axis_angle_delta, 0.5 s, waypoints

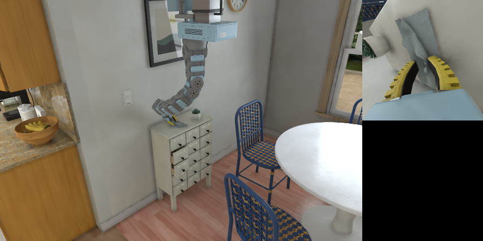R 505 -133 849, -2 -64 -77, 1 77 -64, 25. Base. Camera -1074 1216 1857, 67 -61 -43, -68 -73 -4

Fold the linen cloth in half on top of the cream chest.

position: -0.6 0.3 3.7; rotation: 0.32 -0.33 -0.89 11.0; gripper: 2.4
base: 0.0 0.0 0.0
